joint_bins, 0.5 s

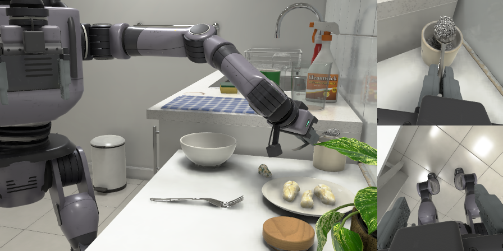R joints 118 8 -100 87 -62 86 -104, 404 2 232, 0 0 -100, 0 -100 0, 94. L joints 93 43 -122 54 57 -89 116, 527 599 96, -11 82 -56, 99 14 0, 9. Torso joints 335. Camera 1138 -107 349, -83 50 -24, 51 86 1

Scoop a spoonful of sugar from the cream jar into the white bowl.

128 128 128 128 128 128 128 255 127 127 127 129 126 127 130 1 128
